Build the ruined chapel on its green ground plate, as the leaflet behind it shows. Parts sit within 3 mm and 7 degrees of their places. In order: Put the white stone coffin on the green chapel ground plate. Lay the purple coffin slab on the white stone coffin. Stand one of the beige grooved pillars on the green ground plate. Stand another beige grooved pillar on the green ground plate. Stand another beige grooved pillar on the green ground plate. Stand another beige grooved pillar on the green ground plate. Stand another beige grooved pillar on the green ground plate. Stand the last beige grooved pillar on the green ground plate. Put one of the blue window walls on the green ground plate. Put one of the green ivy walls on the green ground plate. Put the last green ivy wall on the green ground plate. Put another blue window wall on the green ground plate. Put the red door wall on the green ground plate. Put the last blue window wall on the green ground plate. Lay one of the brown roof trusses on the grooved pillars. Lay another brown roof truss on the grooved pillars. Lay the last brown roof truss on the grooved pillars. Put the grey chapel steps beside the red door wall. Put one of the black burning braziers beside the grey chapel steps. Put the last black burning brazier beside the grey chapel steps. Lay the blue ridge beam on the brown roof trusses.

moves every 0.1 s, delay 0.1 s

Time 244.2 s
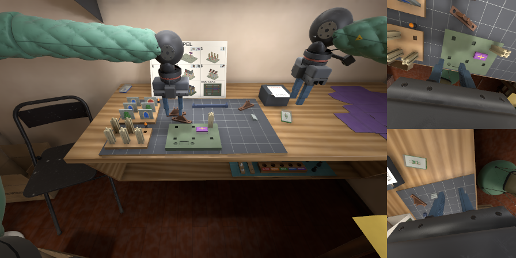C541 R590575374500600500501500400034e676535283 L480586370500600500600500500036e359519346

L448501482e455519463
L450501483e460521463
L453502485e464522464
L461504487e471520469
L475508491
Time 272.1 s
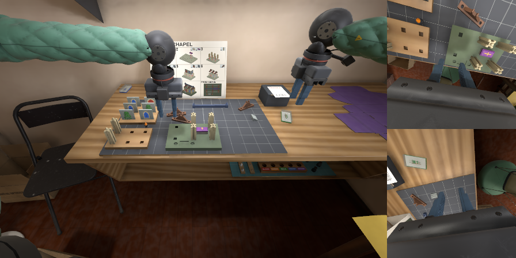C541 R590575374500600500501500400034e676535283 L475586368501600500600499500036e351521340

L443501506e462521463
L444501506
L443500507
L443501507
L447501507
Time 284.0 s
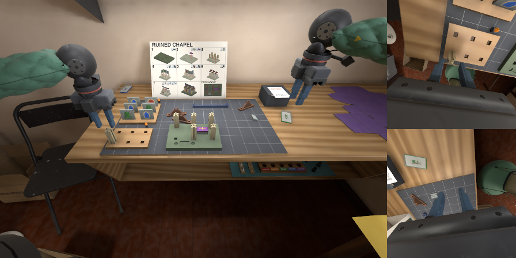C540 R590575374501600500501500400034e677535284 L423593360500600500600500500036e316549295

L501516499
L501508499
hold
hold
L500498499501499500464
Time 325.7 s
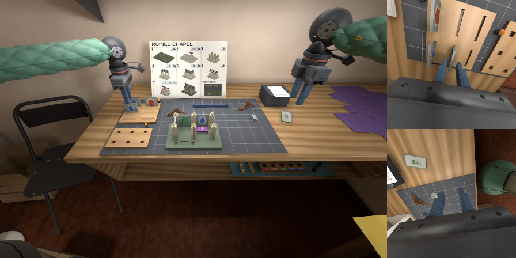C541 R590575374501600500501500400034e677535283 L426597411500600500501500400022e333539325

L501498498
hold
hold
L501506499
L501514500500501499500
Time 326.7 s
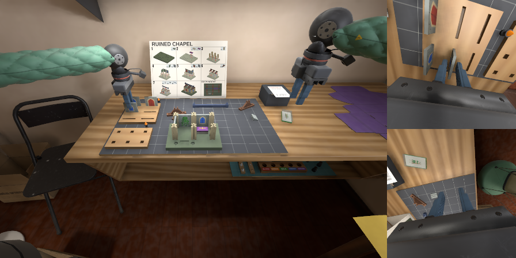C541 R590574374501600500501500400034e677535283 L426603411501600500500500400022e333540325

hold
hold
L501498499501500500478
hold
hold
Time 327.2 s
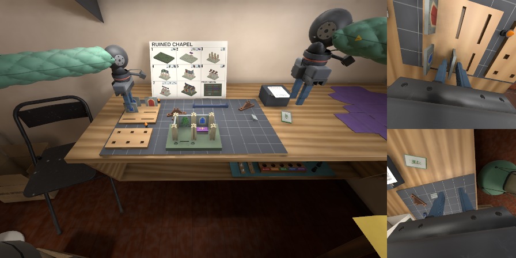C541 R590575374501600500501500400034e677535283 L426604411501600500500500400022e333541325

hold
hold
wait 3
L501485498
L503471497
L514461492
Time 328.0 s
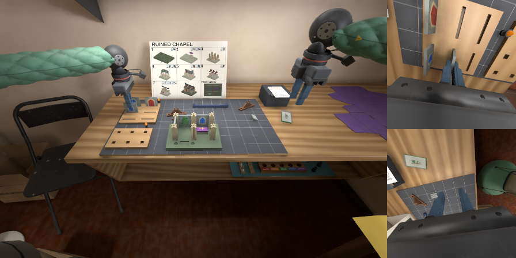C541 R590575374501600500501500400034e677535283 L426602411501600500500500400005e333540325

L525461485e512484512
L537467479
L544476475
L548484472
L548487471e524484523
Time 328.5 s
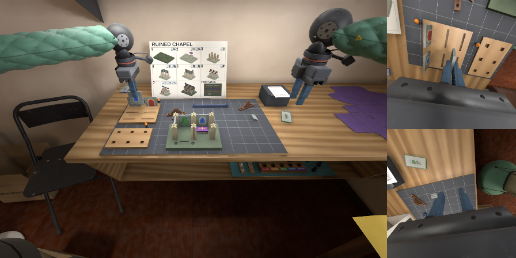C540 R590575374500600500501500400034e677535283 L440585404500600501500501400005e337533329

L548487472
L549486471
L549487471e531485526
L549487472e532482525
L549487472e533483525
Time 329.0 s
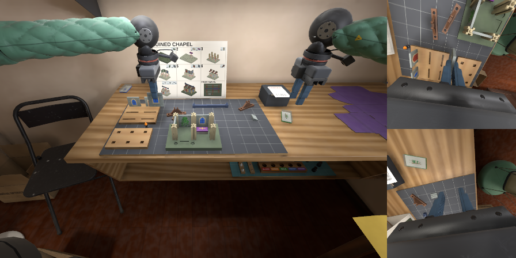C541 R590575374501600500501500400034e676535283 L465579389500600501500501400005e349525339

L547487472e536485525
L548487472e538484525
L548487472e540483524
L548489472e542483523
L547493472e543487523
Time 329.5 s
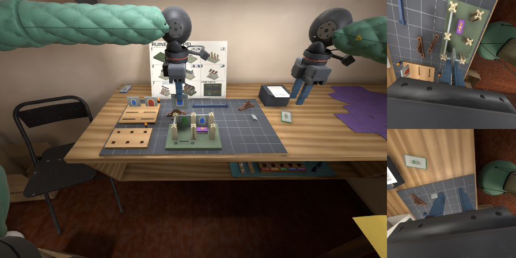C541 R590575374500600500501500400034e676535283 L490573375500600501500501400005e366515351

L540505476e539495521
L531517481499501499500e532501518
L516520489e519508513
L504515496
L498509499
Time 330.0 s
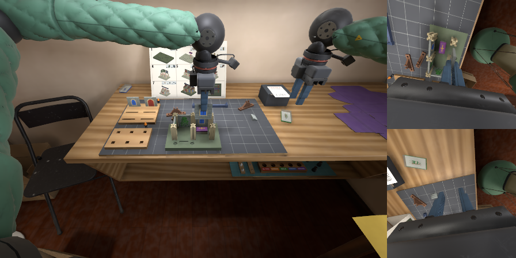C541 R590575374500600500501500400034e676535283 L509577364500600500499500400005e383511359

hold
hold
L500498499
hold
hold
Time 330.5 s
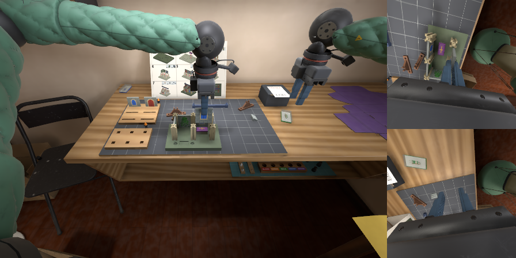C541 R590575374500600500501500400034e676535283 L509580364501600500499500400005e383513360

hold
hold
hold
L497499499
hold
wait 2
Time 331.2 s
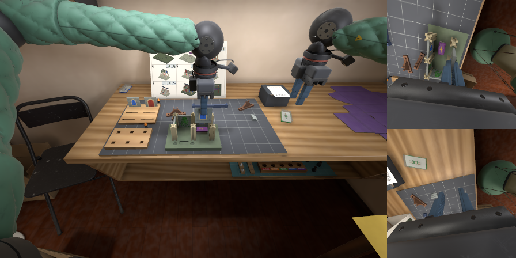C541 R590575374500600500501500400034e676535283 L508580364501600500499500400005e382513360

L500500500501500501500
L500501500
L500504500
L499507499
L499508499
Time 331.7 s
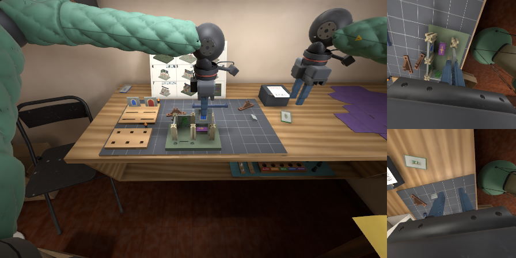C541 R590575374500600500501500400034e676535283 L509582364500600501499501400005e383513360

L499507499
L499506499
L499504499
L499502499
hold
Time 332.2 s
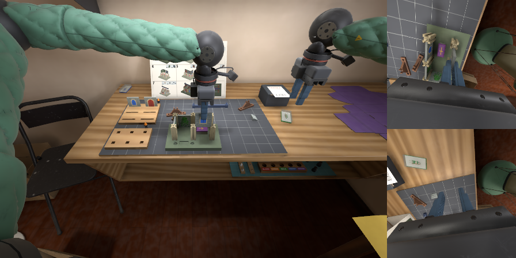C541 R590575374500600500501500400034e676535283 L509585364500600501499501400005e384515361

hold
hold
L499504499
L499511499
L499517500e504510505
L499521500e505512506
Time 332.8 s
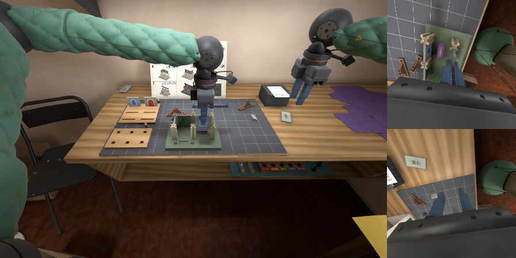C541 R590575374500600500501500400034e676535283 L509589364500600501499501400005e384517362

L499521499e504513506
L499520499e505513506
L499515499e505511505
L499511499e503509504
L499506499
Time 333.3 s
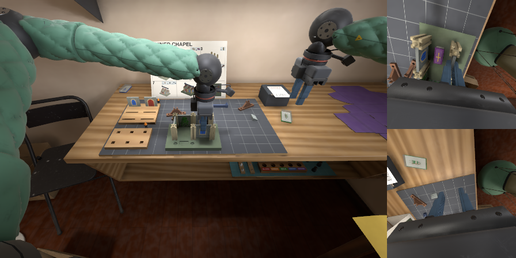C541 R590575374500600500501500400034e676535283 L509599364500600501499501400005e385521363

hold
hold
L499499499500500500511
hold
hold
hold
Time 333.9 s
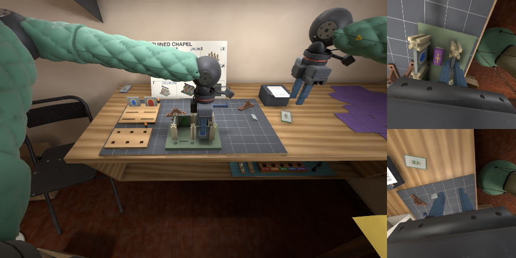C541 R590575374500600500501500400034e676535283 L509600364500600501499501400016e385522364

L499492499
L499480499
L494470505500500500506
L484466514
L473473525e477497487
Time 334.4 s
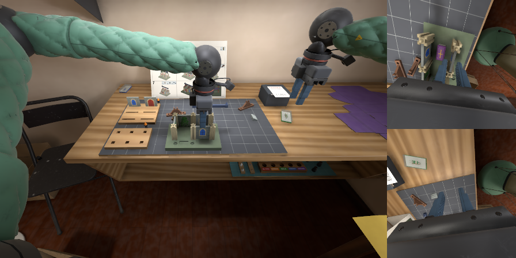C541 R590575374500600500501500400034e676535283 L507592366500600501499501400022e383519362

L464486532e472505486
L460497537500499500500e471510486
L459503538
L460503538
L460503538
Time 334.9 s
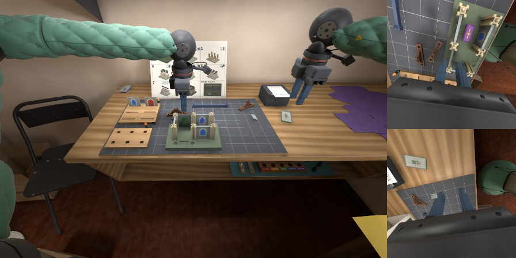C541 R590575374500600500501500400034e676535283 L489588384500600500500500400022e368521354

L461503537e482511490
L460504537e485509491
L460503537e488510493
L460504537e489511494
L461504537e491510495
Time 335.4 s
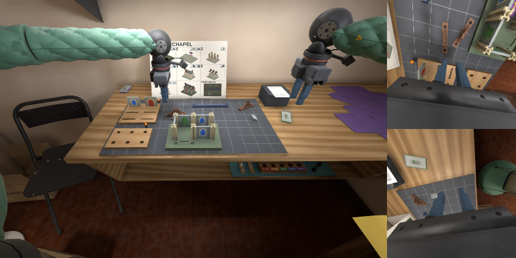C541 R590575374500600500501500400034e676535283 L468590404500600500500500400022e356527347

L462503536e494509497
L464503534e496509499
L466505533e499507501
L475508523
L486510513
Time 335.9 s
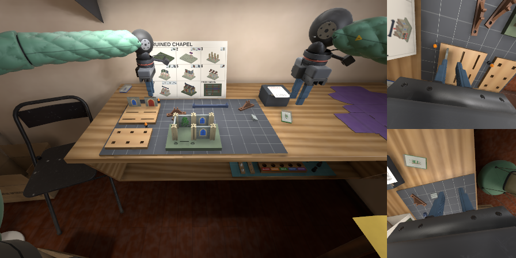C541 R590575374501600500501500400034e677535283 L449593423500600500500500400022e351531343

L495508504
hold
hold
hold
hold
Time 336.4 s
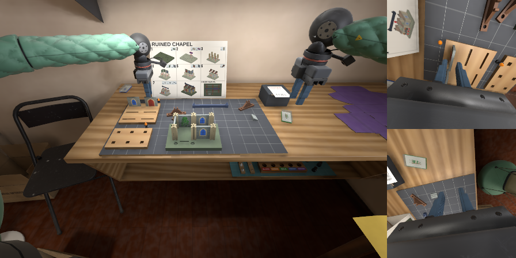C541 R590575374501600500501500400034e676535283 L447596425500600500500500400022e350533343

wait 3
L502498499
hold
L502498499
L501498499500499500500
hold
L500499499
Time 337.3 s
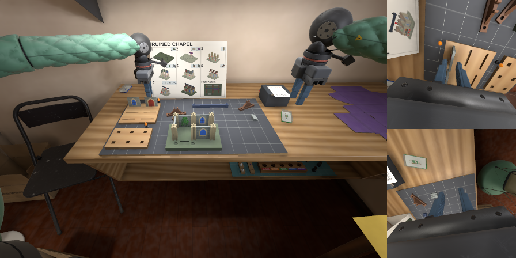C541 R590575374501600500501500400034e676535283 L447596425500600500501500400022e350533343

L501507499
L501515498
L500517498
L500513499
L500506499
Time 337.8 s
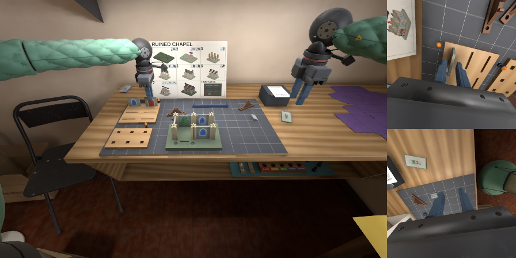C541 R590575374500600500501500400034e676535283 L447602425500600500501500400022e350535343

hold
hold
L501498499500500500478
hold
hold
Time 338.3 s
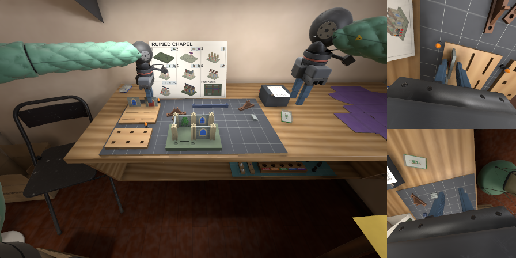C541 R590575374501600500501500400034e676535283 L447604425500600500501500400011e350536343

hold
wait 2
L501485498
L502471496e506489503
L510459486e506484502
L518458475e507483502
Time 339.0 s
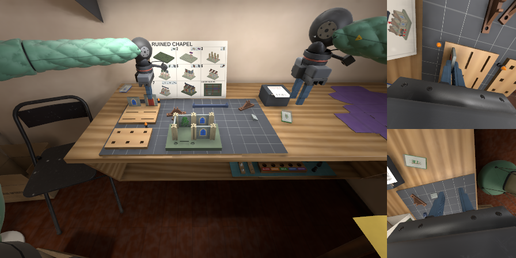C541 R590575374501600500501500400034e677535282 L448598424500600500501500400005e350534343

L527464464
L530475458
L533481455
L534483454e511489507
L533484454e514486508
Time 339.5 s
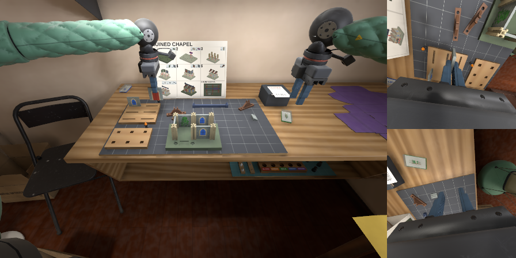C541 R590575374500600500501500400034e676535283 L461582407500600501501501400005e351527342

L534484453
L533484454
L533484454
L534485453e522484512
L533489454e524482512
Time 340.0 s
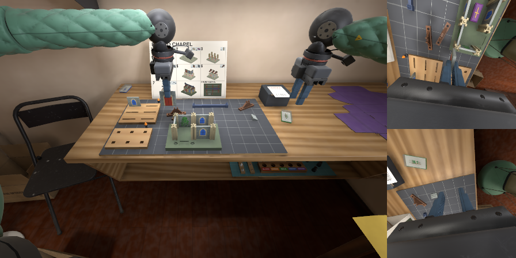C541 R590575374500600500501500400034e676535283 L478575383500600501501501400005e357519345

L529501460e523491514
L524512467e520500515
L513518481e514505512
L504517492
L500510498
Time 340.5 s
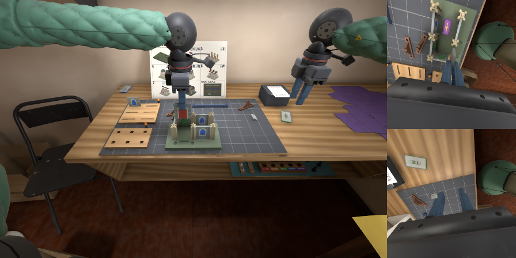C540 R590575374500600500501500400034e676535283 L491577365499600501501501400005e366514350

hold
hold
hold
hold
hold
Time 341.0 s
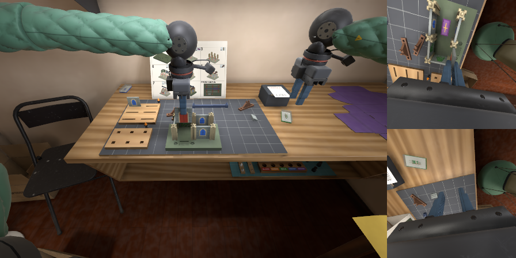C541 R590575374500600500501500400034e676535283 L491580364500600500501500400005e366516351

hold
hold
L499499499
L498499499
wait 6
L499500499
L499501499
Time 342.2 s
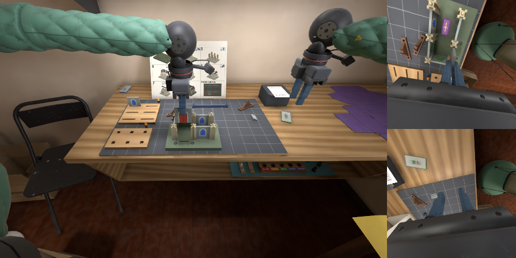C541 R590575374500600500501500400034e676535283 L491580364500600500501500400005e366516351

L499504498
L500507498
L500508499
L499506499
L499506499
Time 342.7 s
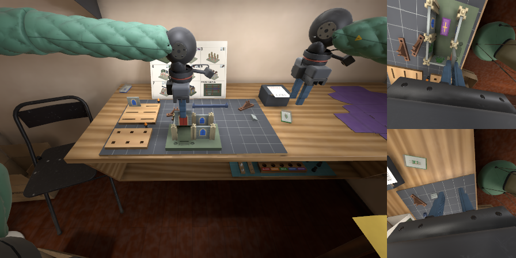C541 R590575374500600500501500400034e676535283 L491584364500600500501500400005e366517351

L499507499
L500510499
L500514499
L499517499
L499520499e504508505
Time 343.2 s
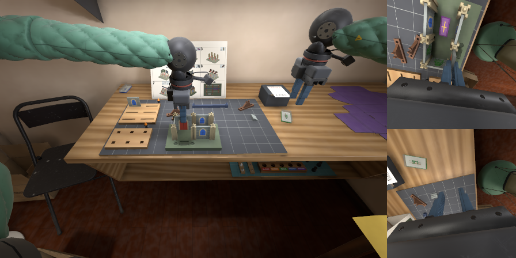C541 R590575374500600500501500400034e676535283 L491590364500600500501500400005e366520352

L499519499
L500517499
L500514499
L500512499
L499506499
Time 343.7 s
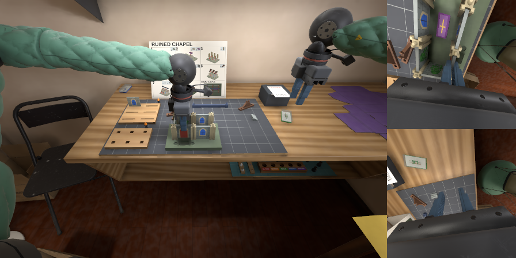C541 R590575374500600500501500400034e676535283 L491599364500600500501500400005e367524354

hold
hold
hold
L500500499500500500511
hold
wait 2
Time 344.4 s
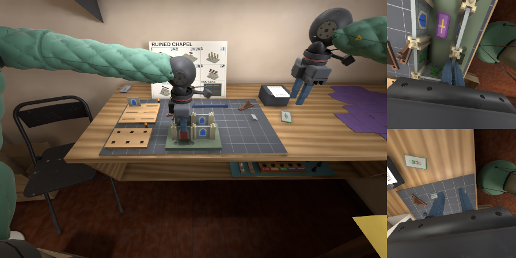C540 R590575374500600500501500400034e676535283 L491600364500600500501500400008e367525354

hold
hold
L499491499
L499479499
L494470505500500500506
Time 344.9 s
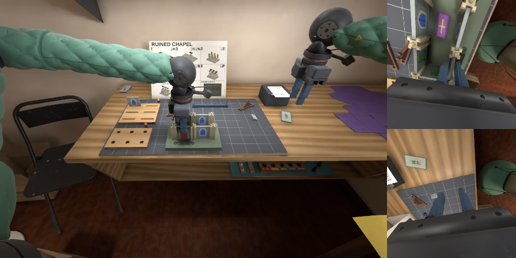C541 R590575374500600500501500400034e676535283 L491599364500600500501500400016e367524354

L483466515e488490488
L471474525
L463486533
L459498536
L458502538e478513485
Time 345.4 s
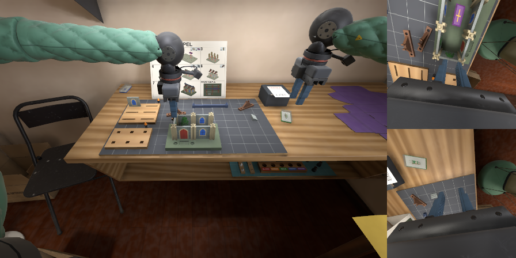C540 R590575374500600500501500400034e676535283 L480587374500600500501500400022e358522347

L459504537e482511487
L459504536e484512488
L459503536e486513490
L459503537e489512492
L459503537e492509494
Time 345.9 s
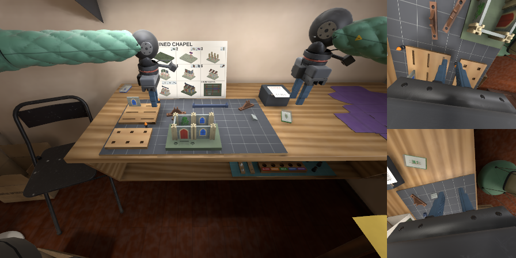C541 R590575374500600500501500400034e676535283 L459589394500600500501500400022e346529337

L459504537e494507495
L459503537
L461503536
L462504535
L465505532
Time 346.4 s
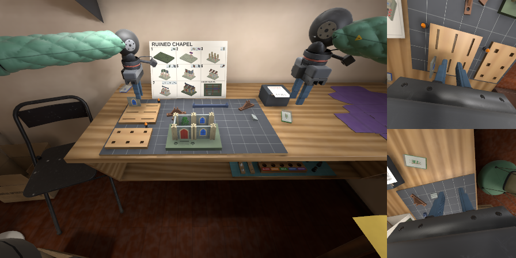C541 R590575374501600500501500400034e677535283 L437592414500600500501500400022e340534332

L474507524e504502505
L486509513
L495507505
L499504500
hold
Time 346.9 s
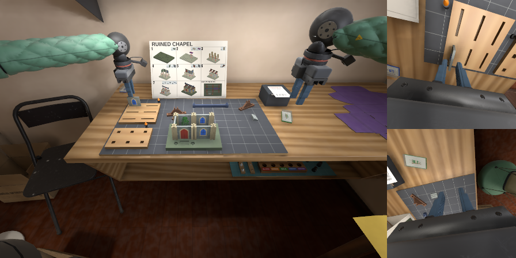C541 R590574374501600500501500400034e677535283 L426596425500600500501500400022e339536332

hold
hold
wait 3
L503497498
hold
hold
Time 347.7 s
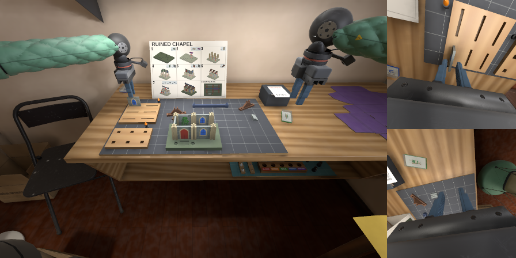C541 R590574374501600500501500400034e677535283 L426596425500600500501500400022e339536332

hold
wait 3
L501507499
L501515499
L501516499
L501512499
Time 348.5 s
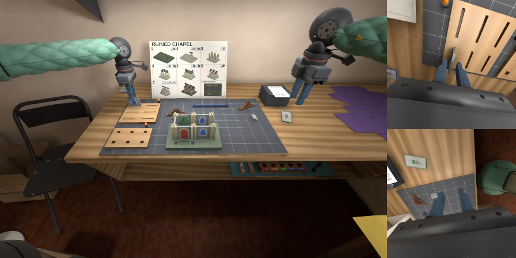C541 R590574374501600500501500400034e677535283 L426601425500600500501500400022e339537332

L501505499
hold
hold
L500498499500500500478
hold
hold
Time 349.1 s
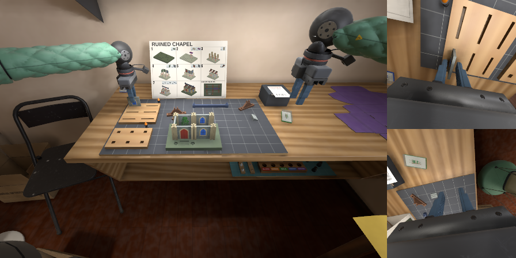C541 R590574374501600500501500400034e677535283 L426603425500600500501500400020e339538333

hold
hold
hold
L502485498
L504472496500499500500
L516466490500492500500e509486507
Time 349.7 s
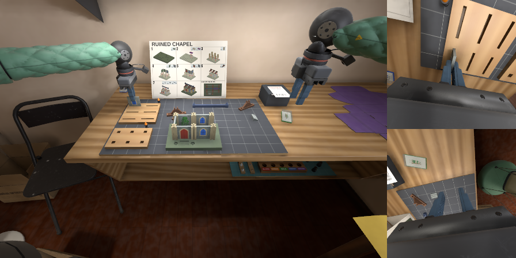C541 R590574374501600500501500400034e677535283 L426602425500600500501500400005e340538332

L529469483500485500500e513484511
L537476479500481500500e515488514
L541483477500480500500e516489515
L543486476500480500500e519488517
L542487476500480500500e520487517
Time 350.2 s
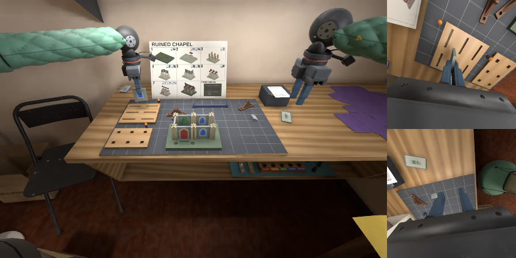C541 R590575374501600500501500400034e677535283 L441589417500600500526500404005e343531335

L542487475500479499500
L542487475500479499500
L543487475500480500500
L543488475499480500500e526485519
L543488475499480500500e528483519
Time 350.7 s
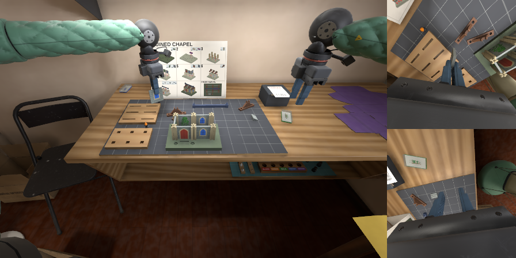C541 R590575374501600500501500400034e676535283 L462583405500600501559501420005e352525342

L542487475500480500500e529483518
L542488475500480500500e530484518
L541488476500480499500e531485517
L542488476500480499500e533484517
L541488476500480500500e535484517
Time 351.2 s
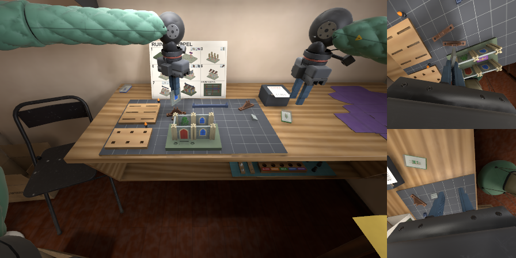C541 R590575374500600500501500400034e676535283 L484577392500600500584500446005e365515350

L541488476500480500500e537483516
L541488476500480500500e537483515
L542490476500480499500e539483514
L540493476500481499500e539485513
L534505479500483500500e535492513
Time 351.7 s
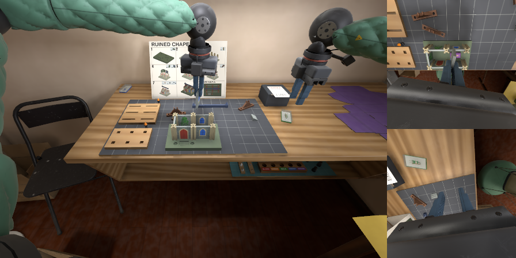C541 R590575374500600500501500400034e676535283 L506572380500600500598500481005e383504356

L526516484500487500500e530500513
L513520491500493499500e518508511
L503516497e508510508
L498509499
L498503499500500500500
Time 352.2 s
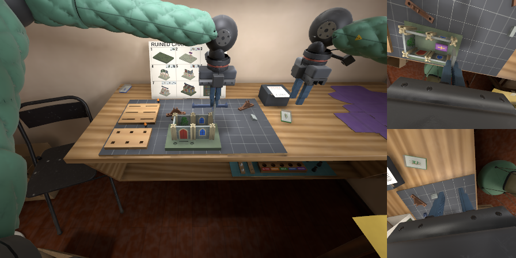C541 R590575374500600500501500400034e675535283 L518579373500600500600500500005e394502360

hold
hold
hold
hold
hold
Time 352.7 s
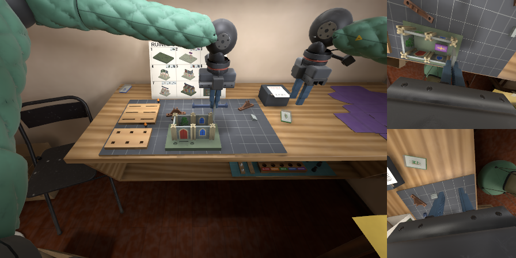C541 R590575374500600500501500400034e676535283 L518580373500600500600500500005e394502361

hold
hold
L497499499
hold
L497499499
hold
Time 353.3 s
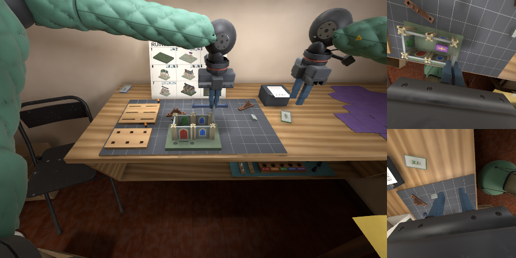C541 R590575374500600500501500400034e676535283 L517580373500600500600500500005e394503360

hold
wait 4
L499499500
L500501500
L500504500
L499507499
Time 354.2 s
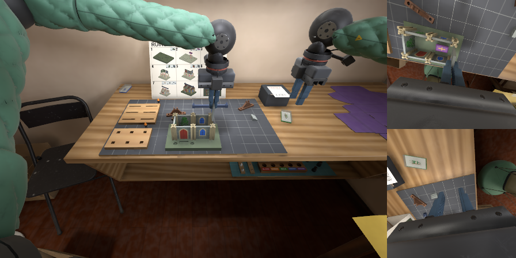C541 R590575374500600500501500400034e676535283 L517581373500600500600500500005e394503361

L498507499
L499506499
L499505499
L499507499
L499510500
